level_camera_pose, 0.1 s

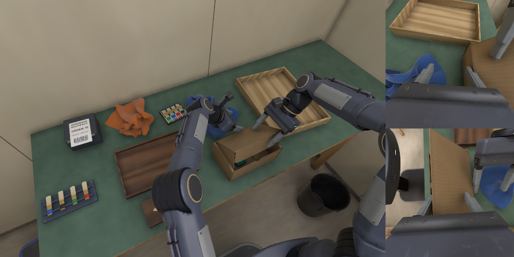R 262 649 431, -45 87 -22, -45 -1 89, 73. L 181 700 532, 67 67 32, 43 1 -90, 79. Base. Camera 778, 1 82 58, 100 -1 0
R565662358455587478455499589073 L545675383567567532543501410079 B500500500

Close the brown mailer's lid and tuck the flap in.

R566665356455587478455500589072 L545675383567567532543500410079
